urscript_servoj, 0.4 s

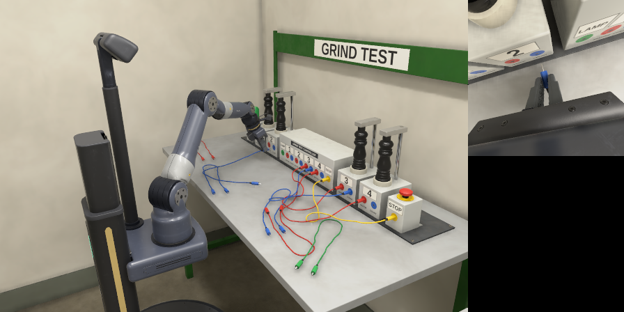R joints -33 47 57 -16 57 40, 625 308 910, 41 0 -91, -1 -100 0, 11. Torso joints 395. Base. Camera -242 -1256 1581, 38 85 -37, 90 -43 -5
servoj([-0.5773, 0.8137, 0.9915, -0.2731, 0.9931, 0.6935])
rq_move(230)
set_torso([0.395])
set_base([0.000, 0.000, 0.0000])

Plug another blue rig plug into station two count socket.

servoj([-0.5669, 0.8438, 0.9335, -0.2614, 1.0159, 0.6635])
rq_move(255)
set_base([0.000, 0.000, 0.0001])
